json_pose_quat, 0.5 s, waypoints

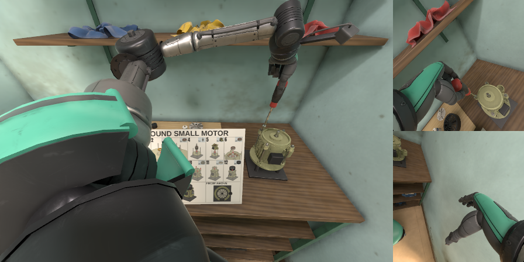R 259 -376 481, 0 0 -100, 99 14 0, 96, tips 15 -12 123, 21 106 124, 4 106 125, -13 107 122, -28 104 102. L 541 300 392, 18 -3 -98, -89 -44 -15, 14, tips 12 -26 124, 15 -66 125, 7 -45 63, -10 -43 56, -22 -42 51. Base. Head 57 39. Camera 50 72 582, 42 65 -63, 84 -55 -1
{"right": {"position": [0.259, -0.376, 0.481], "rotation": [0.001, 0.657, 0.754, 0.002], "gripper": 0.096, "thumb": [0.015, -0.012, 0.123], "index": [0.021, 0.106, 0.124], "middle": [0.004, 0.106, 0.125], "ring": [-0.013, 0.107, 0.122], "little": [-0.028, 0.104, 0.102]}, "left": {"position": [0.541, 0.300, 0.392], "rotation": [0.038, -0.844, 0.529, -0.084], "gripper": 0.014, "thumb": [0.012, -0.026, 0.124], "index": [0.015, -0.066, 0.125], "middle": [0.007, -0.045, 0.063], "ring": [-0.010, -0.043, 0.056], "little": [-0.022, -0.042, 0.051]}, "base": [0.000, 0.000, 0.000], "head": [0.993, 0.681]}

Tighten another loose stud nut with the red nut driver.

{"left": {"position": [0.541, 0.300, 0.393], "rotation": [0.073, -0.987, 0.039, -0.139], "gripper": 0.000, "thumb": [0.018, -0.064, 0.108], "index": [0.022, -0.030, 0.107]}, "head": [0.992, 0.681]}
